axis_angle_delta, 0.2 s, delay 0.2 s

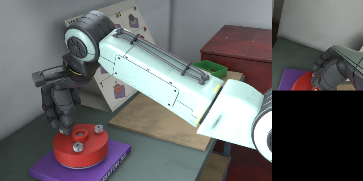R 681 -10 896, 0 -1 -100, 91 -40 0, 18, tips 19 38 148, 31 74 149, 8 75 150, -14 51 68. Camera 238 451 1278, 44 -79 -43, -88 -48 0

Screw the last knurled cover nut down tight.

position: 0.0 -0.1 0.0; rotation: 0.02 0.00 1.00 30.2; gripper: 2.0; thumb: 0.0 -0.1 0.0; index: 0.0 0.1 0.0; middle: 0.0 0.2 0.0; ring: 0.0 -0.2 1.0
